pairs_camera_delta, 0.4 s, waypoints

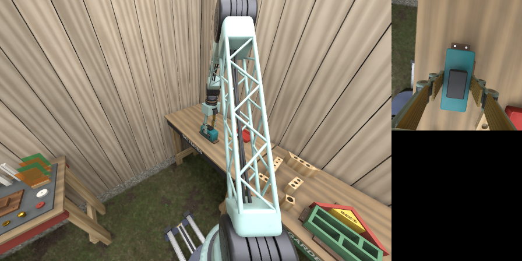R 113 -11 1100, 0 80 60, 80 -36 48, 68. Base. Camera 740, 0 -80 -60

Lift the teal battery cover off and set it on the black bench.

position x=+0 y=-6 z=-4 rotation rx=+0.1 ry=-0.3 rz=-0.3 grip=-12 | base forward=-1 left=+0 turn_left=+0.0
